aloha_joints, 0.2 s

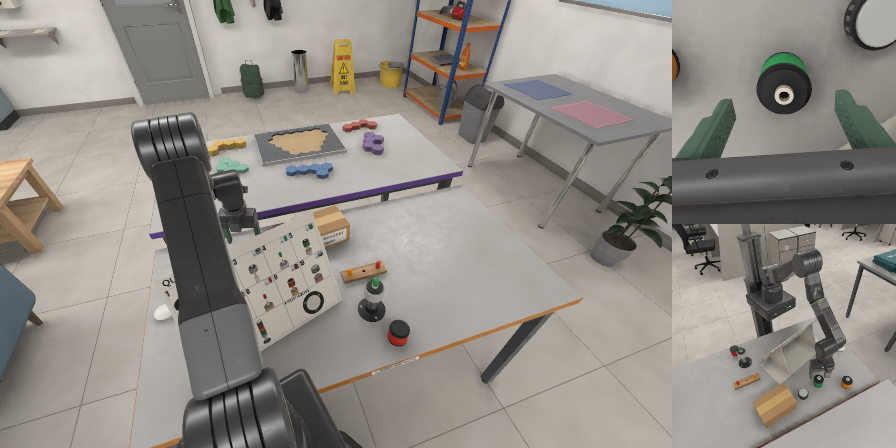R joints 9 68 60 0 52 23, 678 -160 91, 0 0 -100, -52 -85 0, 86. Torso joints 528. Base. Head -31 43. Camera -96 -44 835, 62 -38 -68, -52 -85 0
[0.149, 1.183, 1.051, -0.005, 0.905, 0.400, 0.78, 0.528, 0.000, 0.000, 0.000, -0.550, 0.750]

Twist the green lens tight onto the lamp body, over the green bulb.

[0.149, 1.206, 1.045, -0.005, 0.889, 0.401, 0.78, 0.527, 0.000, 0.000, 0.000, -0.549, 0.749]
